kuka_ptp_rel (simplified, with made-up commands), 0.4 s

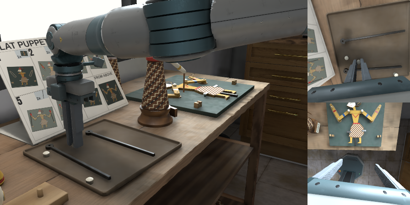R joints 107 33 -79 128 -66 97 -82, 416 -112 286, 0 0 -100, 0 -100 0, 128. L joints 76 67 -83 76 86 -82 -78, 604 601 29, 1 -1 -100, -100 -6 -1, 15. Torso joints 614. Base. Camera -15 1013 365, 62 -72 -31, -76 -65 0

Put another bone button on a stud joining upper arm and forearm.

R: PTP_REL {A1 0.15, A2 -0.04, A3 0.08, A4 -0.10, A5 0.18, A6 0.08, A7 0.00}
L: PTP_REL {A1 5.24, A2 6.61, A3 -0.63, A4 13.59, A5 1.54, A6 -4.94, A7 7.01}
L: GRIP(0.0)
SET_torso({t1 -1.4})
